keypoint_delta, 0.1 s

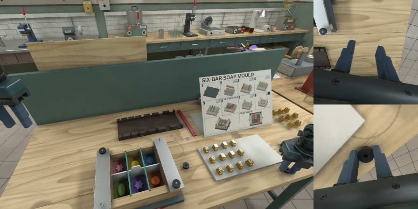R 532 579 347, 0 100 0, 96 0 -30, 26. L -371 279 302, 0 100 0, -100 0 0, 36. Base. Head 0 36. Camera 594, 0 59 81, 100 0 0

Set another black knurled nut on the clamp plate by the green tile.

R501479500523501493475501508 B500500500
